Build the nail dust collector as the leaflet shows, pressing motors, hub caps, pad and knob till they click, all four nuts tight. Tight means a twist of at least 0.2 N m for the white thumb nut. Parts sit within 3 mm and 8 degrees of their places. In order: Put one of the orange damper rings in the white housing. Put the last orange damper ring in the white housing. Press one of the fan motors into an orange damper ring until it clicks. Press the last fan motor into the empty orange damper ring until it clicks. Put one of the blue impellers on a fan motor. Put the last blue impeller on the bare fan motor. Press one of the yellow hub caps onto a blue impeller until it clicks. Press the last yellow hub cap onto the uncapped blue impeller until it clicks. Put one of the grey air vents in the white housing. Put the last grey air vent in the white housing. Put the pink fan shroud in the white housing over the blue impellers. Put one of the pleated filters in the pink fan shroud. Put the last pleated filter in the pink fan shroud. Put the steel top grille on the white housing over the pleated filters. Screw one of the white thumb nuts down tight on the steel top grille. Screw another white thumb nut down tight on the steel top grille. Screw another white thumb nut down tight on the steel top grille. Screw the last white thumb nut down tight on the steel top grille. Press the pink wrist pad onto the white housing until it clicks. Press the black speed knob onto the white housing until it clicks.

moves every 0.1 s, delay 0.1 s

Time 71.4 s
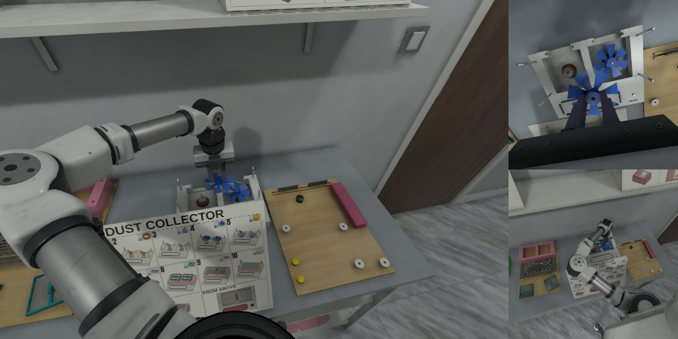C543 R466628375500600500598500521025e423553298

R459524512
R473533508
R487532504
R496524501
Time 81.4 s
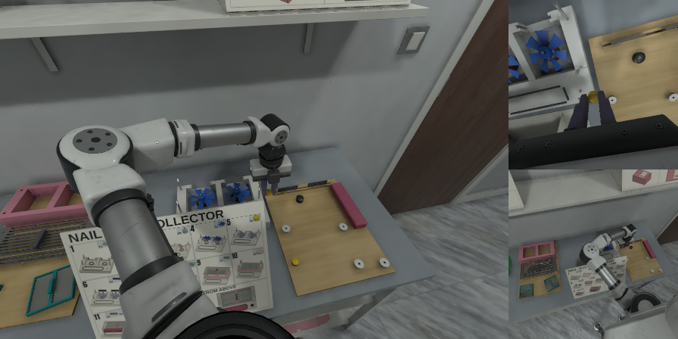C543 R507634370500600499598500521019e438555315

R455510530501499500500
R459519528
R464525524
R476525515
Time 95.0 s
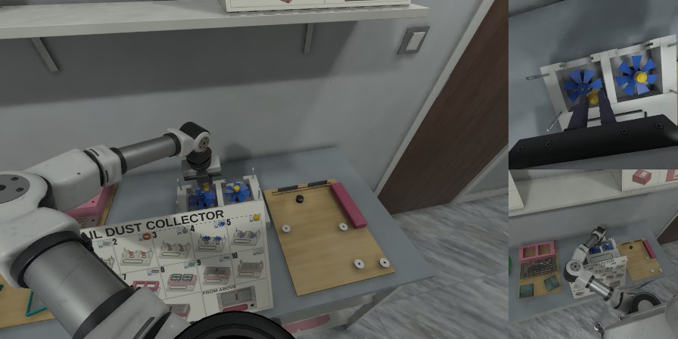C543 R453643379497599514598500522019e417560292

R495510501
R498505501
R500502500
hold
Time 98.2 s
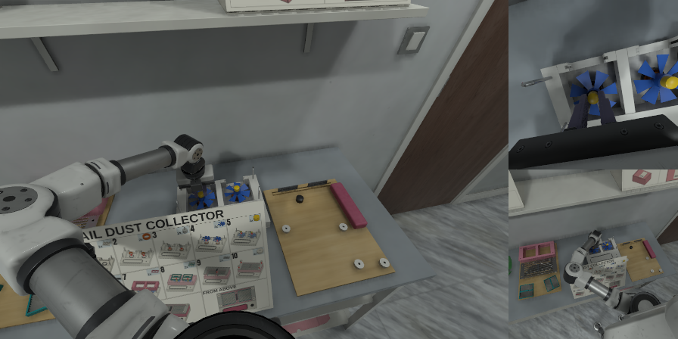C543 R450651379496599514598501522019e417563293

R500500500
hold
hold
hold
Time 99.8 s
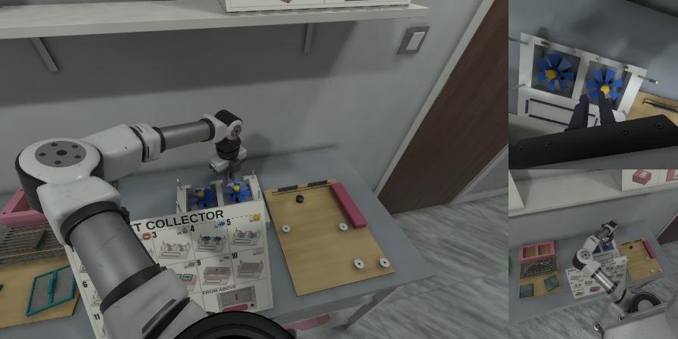C543 R479637384493600507570500571018e432555310

R534495506499480498500
R534495506499480498500
R534496506499481498500
R534497505499481499500
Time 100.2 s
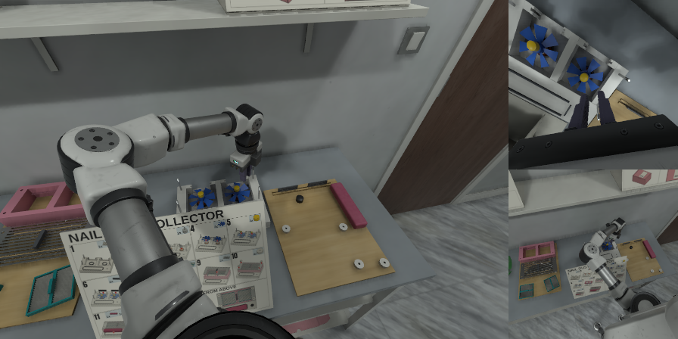C543 R493636387494600503547500588018e441555317

R534501506499481499500
R534505506499481498500
R534511506500481498500
R534515506500481498500
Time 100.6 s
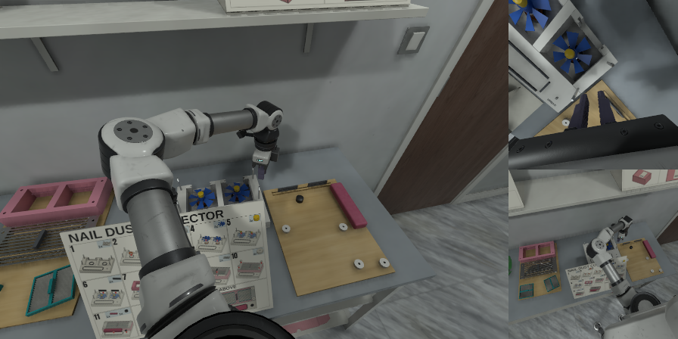C543 R507637389496600501521500598018e451557324

R535517506500481498500
R535517506500481498500
R533517505501481498500
R530516505501483498500
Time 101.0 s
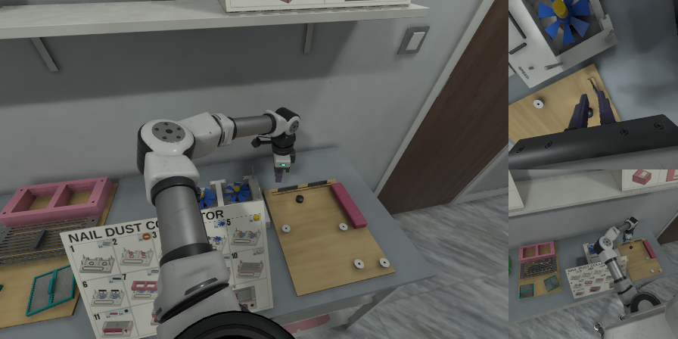C543 R522645392499600500493500600018e461562330

R524512504500487499500
R517508504500491499500
R509504502500495500500
R503502500501498500500
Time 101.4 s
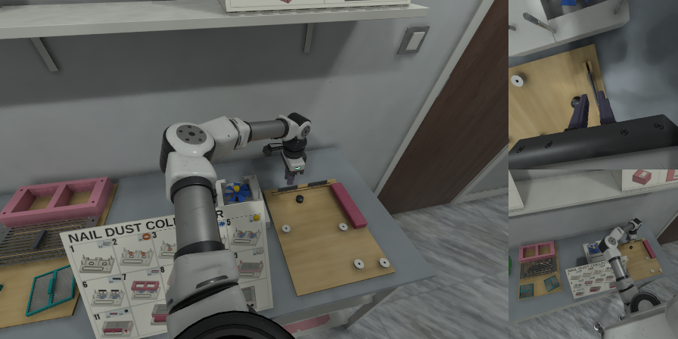C543 R529649393500600499479500598018e467565333

R500500500
hold
hold
R499506500
R499512500
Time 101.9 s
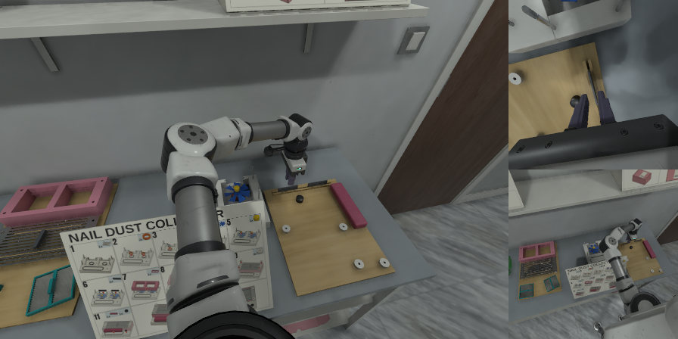C543 R530649393500600500479500598018e467565333

R499516500
R499517500
R500516500
R500513500
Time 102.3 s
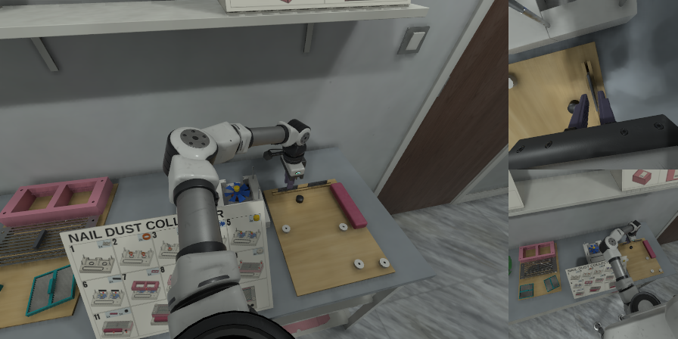C543 R529654393500600500479500598018e467568333

R500507500
hold
hold
R500500500500499500482
hold
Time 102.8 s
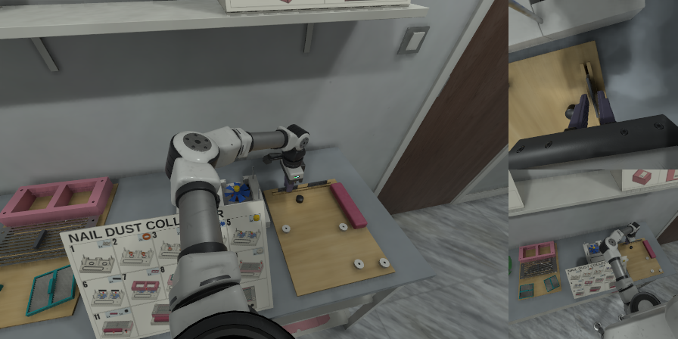C543 R529658393500600500479500598018e468570334

hold
hold
hold
hold
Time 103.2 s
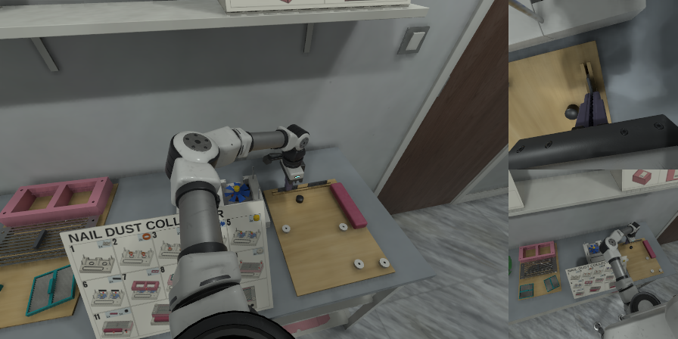C543 R529658393500600500478500597003e468570334

R500491500
R500481500
R496467501
R490460502
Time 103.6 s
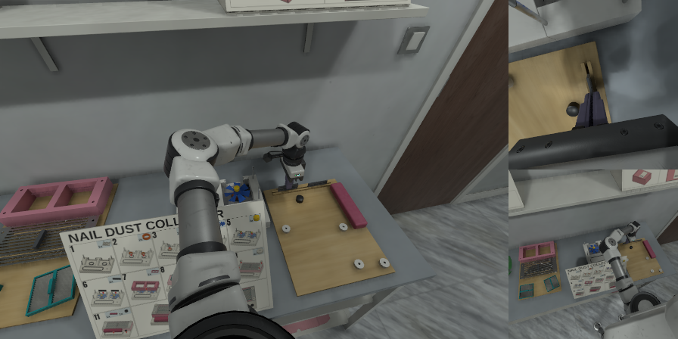C543 R529654393500600500478499598003e467568333

R476462504
R464470507
R456475509
R454476509
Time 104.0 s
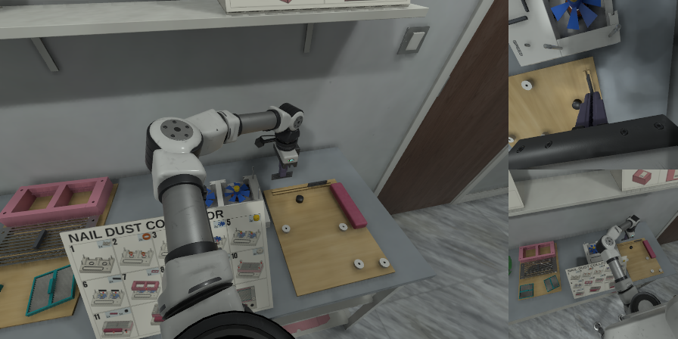C543 R518638395500600501478499598003e458559328

R453478509
R452481509
R451486510
R451492510
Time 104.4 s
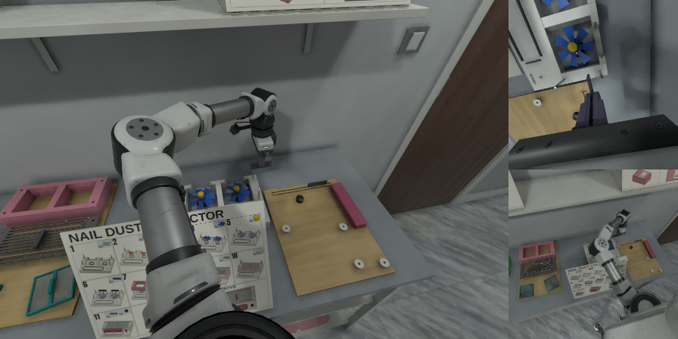C543 R498629399500600501478500598003e449556323

R457506508
R466520506
R481534504500501500500
R493541502
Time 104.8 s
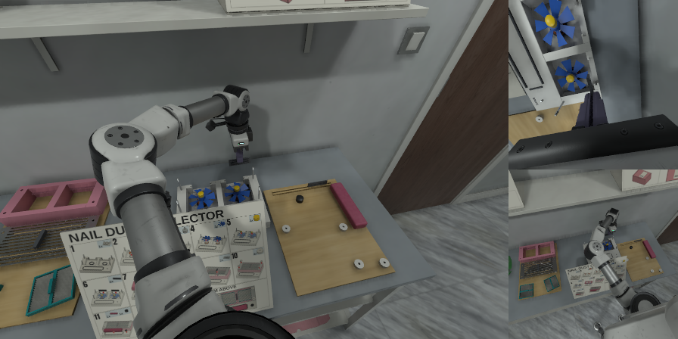C543 R481633402500600500478500597003e444561321

R499535501
R500523500
R500512500
hold
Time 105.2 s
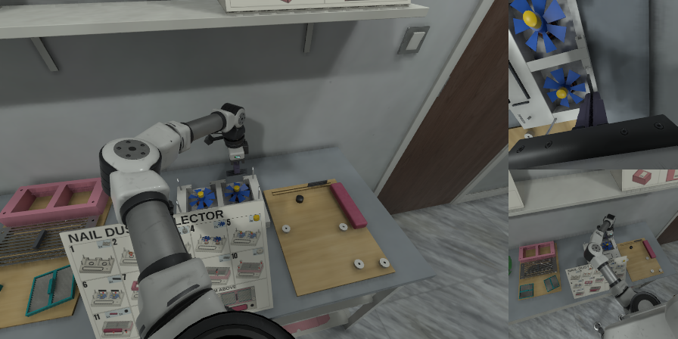C543 R481646402500600500479500598003e444566322

R500502500
hold
hold
hold
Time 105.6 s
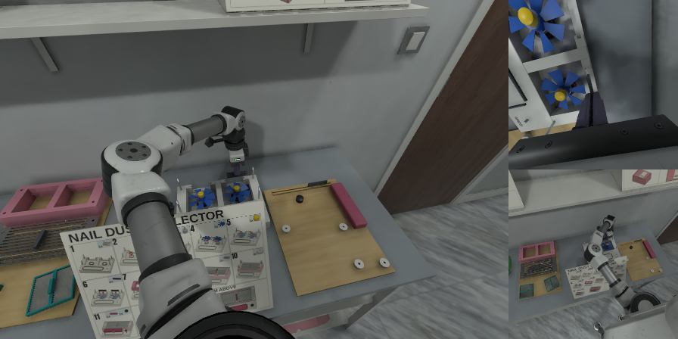C543 R481647402500600500479500598003e444567322

hold
Re503492501
Re508482503
Re511478504
Re512477503
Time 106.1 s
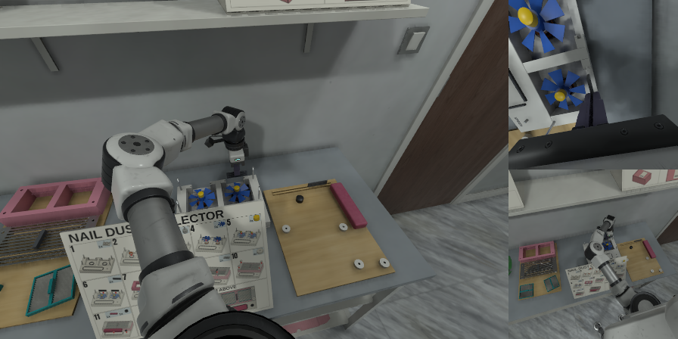C543 R481647402500600500479500598003e446563323

R500500499e514476503
Re512482503
hold
hold
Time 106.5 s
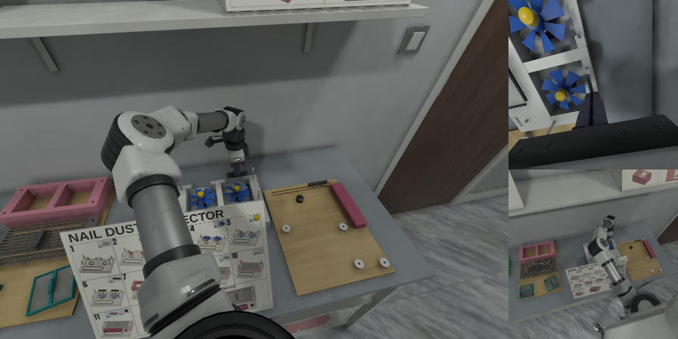C543 R481647402500600500479500598003e451554324

hold
R496501500499499502500
R493502499499499504500e500504501
R493504498499499505500e499506501
R494504498499499505500e500505501
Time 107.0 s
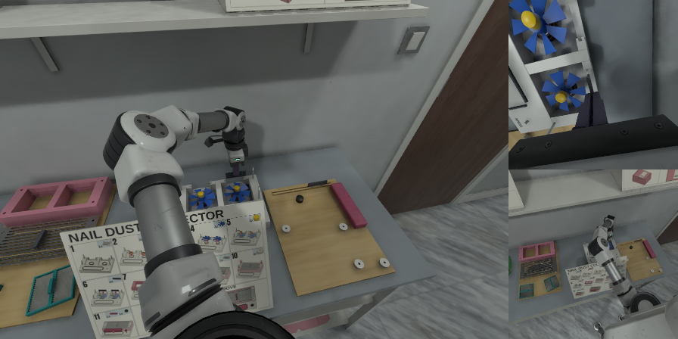C543 R479647402497600499478500597003e451555324

R496505499
R499505500
R501504500
R503502501
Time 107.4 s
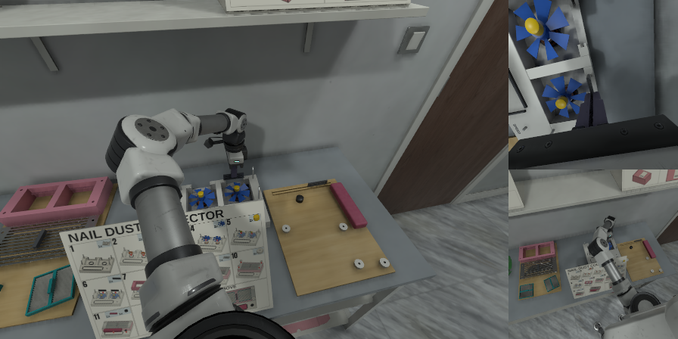C543 R478649401493600498477500597003e451556325

R502501501500500498500
R501501500501500496500
R500502500502500495500
R499503500501500495500
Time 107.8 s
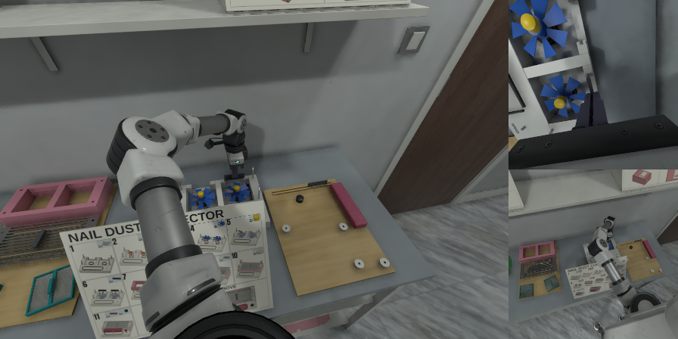C543 R478650402496600499477500597003e450557324

R499503500
hold
R500501500
hold
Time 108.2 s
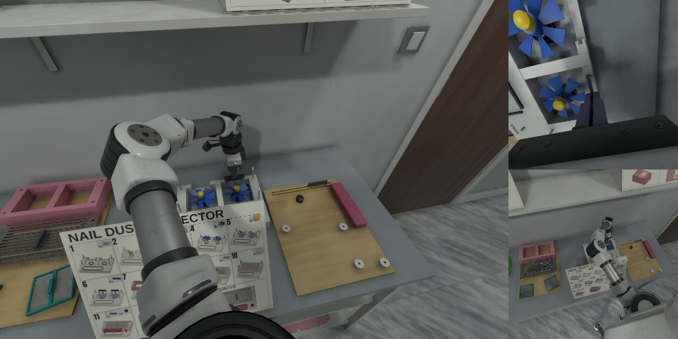C543 R478651402500600500477500597003e448558323

hold
R500506500
R500512500
R499513500
R499511500
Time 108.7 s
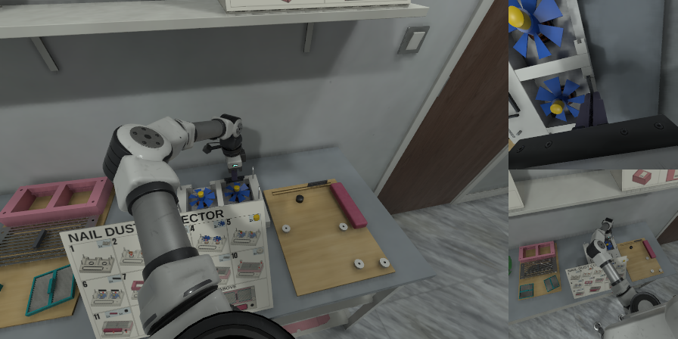C543 R478655401500600500477500597003e449560324

R499508500
R499506501
R500503501
hold
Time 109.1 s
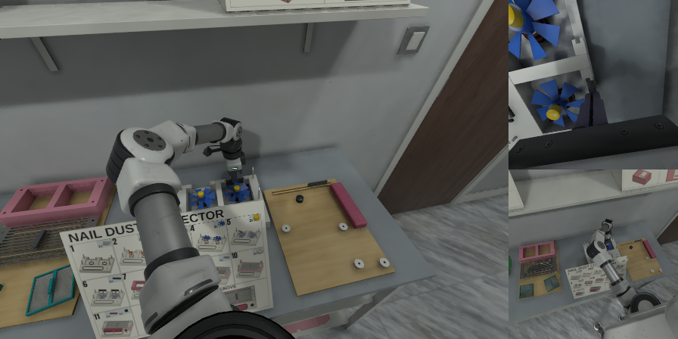C543 R478657402500600500477500597003e449562325

hold
R500503501501500500510
R500503501501500500509
hold
hold
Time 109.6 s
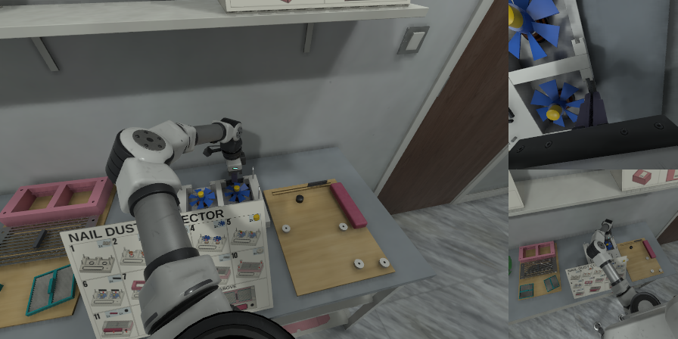C543 R478657402500600500478500597003e449562324

hold
hold
hold
hold
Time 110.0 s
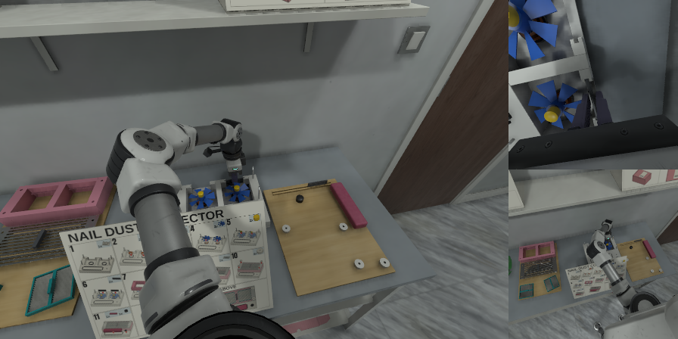C543 R478657402500600500477500597012e449562324

hold
R500490500
R501479500
R506466500
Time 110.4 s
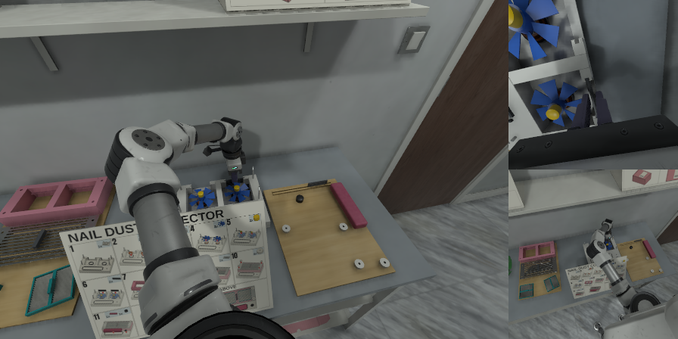C543 R478653402500600501477499597012e448560324

R513460499499500500506
R524458499
R535463499
R545476499
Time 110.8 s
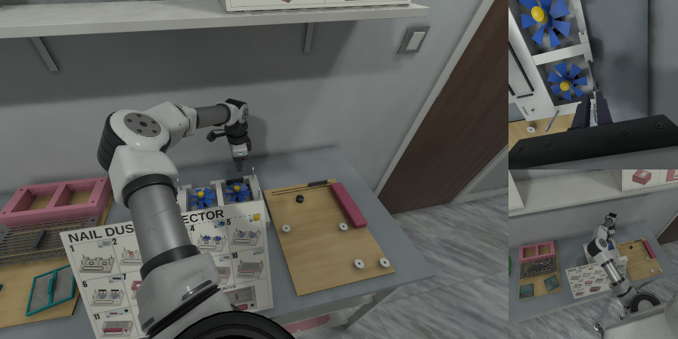C543 R487637402500600500477500597015e452551323

R551490499
R554501498500501500500
R554507498e530503514
R553511498e532505514
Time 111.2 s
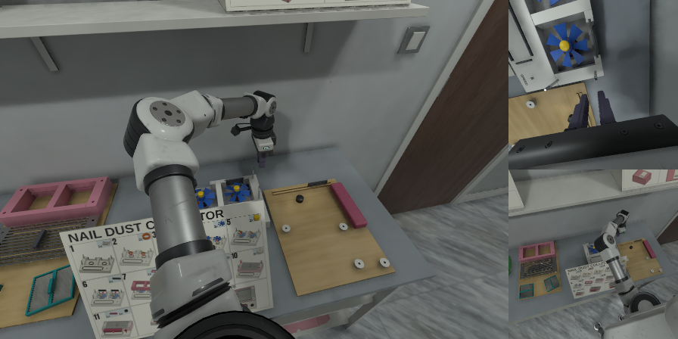C543 R506635401500600500478500598018e459550327

R552513499
R552514499
R552514499
R553513499
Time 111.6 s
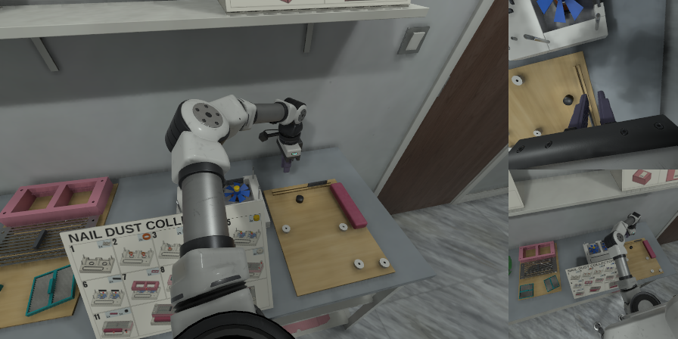C543 R531641401500600500478500598018e477555334

R552514498
R550513499
R546512499
R537509499
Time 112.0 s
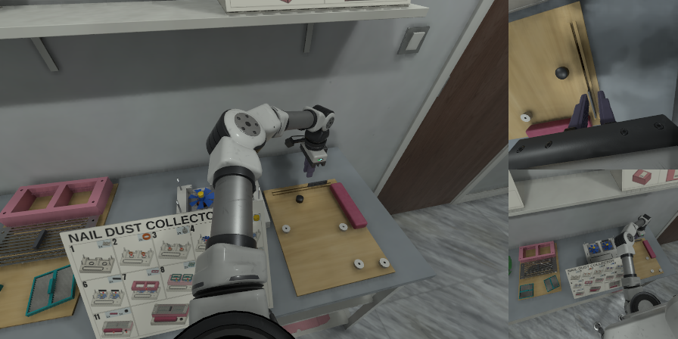C543 R552647400500600500478500598018e493562337

R526506499
R513503500
hold
R500500500
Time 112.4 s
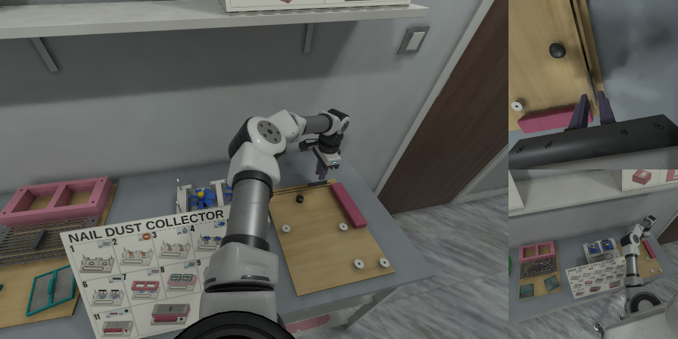C543 R559649400500600500478500598018e499564337

hold
hold
R500506500
R500512499
R500517499500501500500
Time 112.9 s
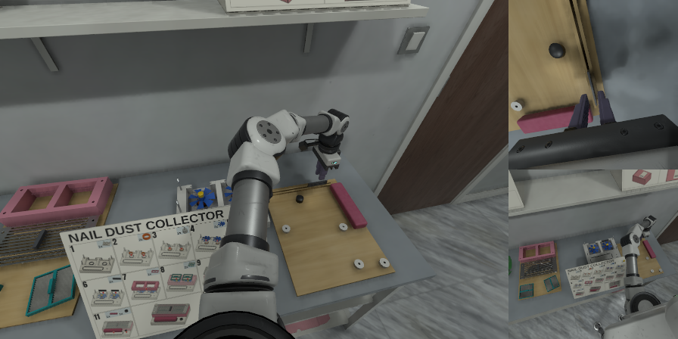C543 R559650400500600500478500598018e499566337

R499517500
R499516500
R500513500
hold
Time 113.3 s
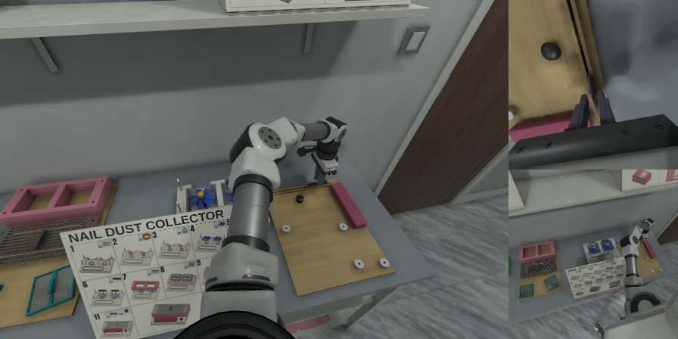C543 R559657400500600500479500598018e500569337

R500503500
hold
R499500500500500500482
hold
hold
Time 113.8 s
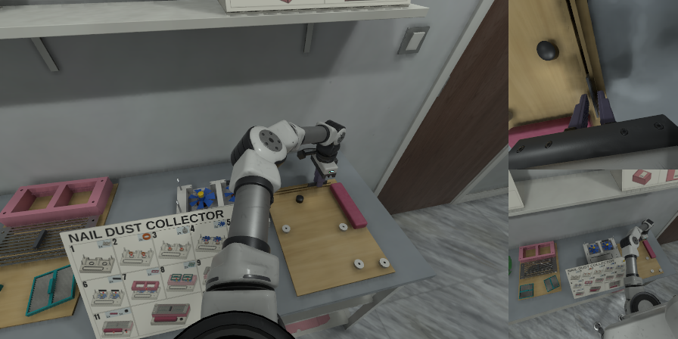C543 R559658400500600500479500598018e500570337

hold
hold
hold
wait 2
R500489500
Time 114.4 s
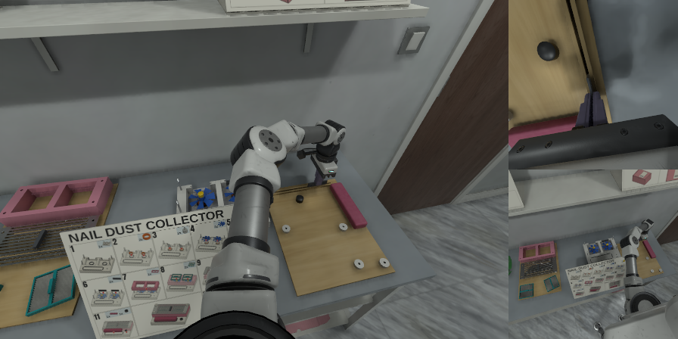C543 R558658400500600500479500598003e500570337

R499477500
R493464500e491475498
R484460499e483470496
R467467499
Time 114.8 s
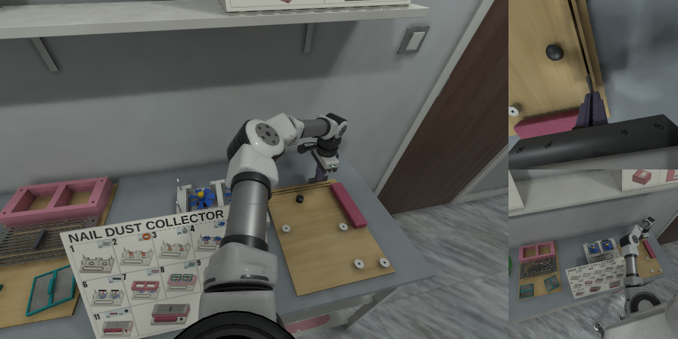C543 R557647400500600500479500598003e495560337

R452480498
R444487498
R443488498
R444488497
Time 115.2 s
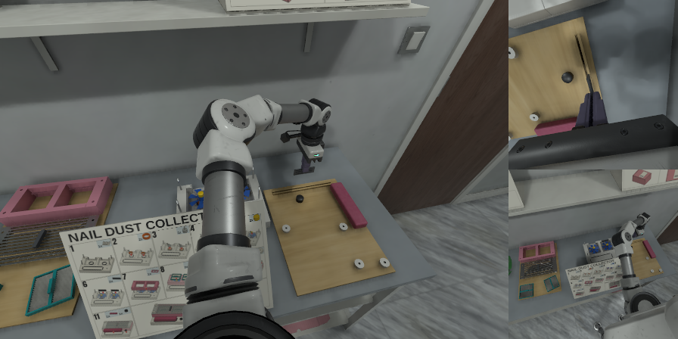C543 R537638399500600501479500598003e477552333

R444487498
R444487498
R443488498e459497484
R443489498
